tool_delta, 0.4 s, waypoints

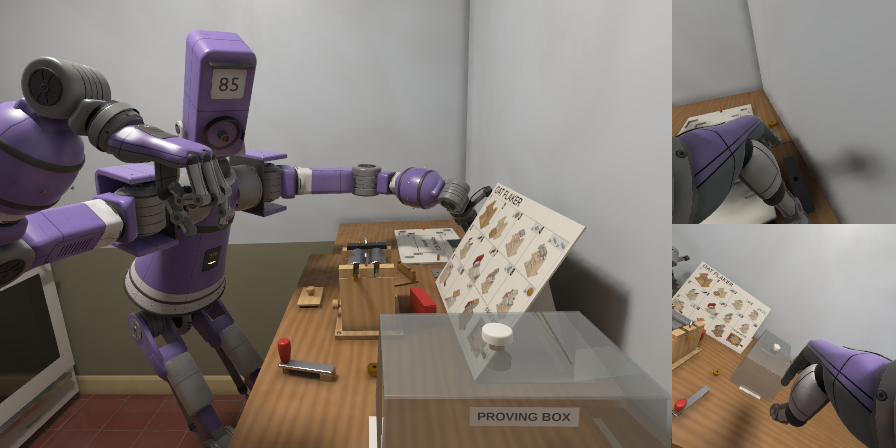R -175 118 501, 20 98 -3, 97 -21 -15, 17, tips 15 24 124, 15 69 125, 7 43 74, -10 40 66. L 427 378 1168, 47 88 -7, -14 0 -99, 70, tips 15 12 123, 15 -104 124, 6 -43 74, -10 -40 66. Base. Camera 437, -1 25 97, 100 6 0

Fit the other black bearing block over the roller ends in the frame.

R500500500500500500499t500500500i500499500m500499499r500500500 L495500540500500500499t500500500i500498500m500500500r500500500 B500500500
